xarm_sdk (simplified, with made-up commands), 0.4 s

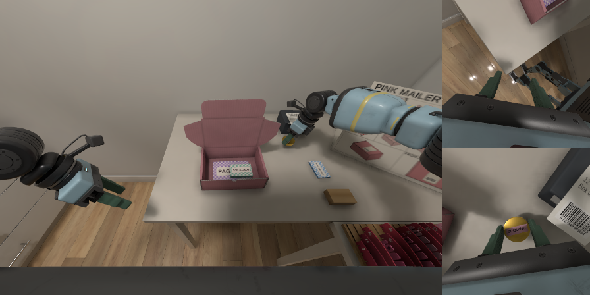R 665 -303 49, 15 15 -98, 72 -70 0, 52. L 355 262 142, 3 -43 -90, -69 -67 29, 60. Base. Head 0 48. Camera 190 0 516, 67 0 -74, 0 -100 0
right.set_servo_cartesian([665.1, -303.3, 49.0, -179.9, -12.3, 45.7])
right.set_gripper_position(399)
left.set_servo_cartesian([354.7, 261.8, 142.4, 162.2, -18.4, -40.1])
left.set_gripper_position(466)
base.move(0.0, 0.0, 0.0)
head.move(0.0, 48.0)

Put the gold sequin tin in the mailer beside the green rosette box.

right.set_servo_cartesian([585.2, -273.3, 104.1, -179.9, -12.0, 55.4])
right.set_gripper_position(326)
left.set_servo_cartesian([354.2, 261.9, 142.2, 162.2, -18.4, -40.1])
base.move(-0.1, 0.1, 0.0)
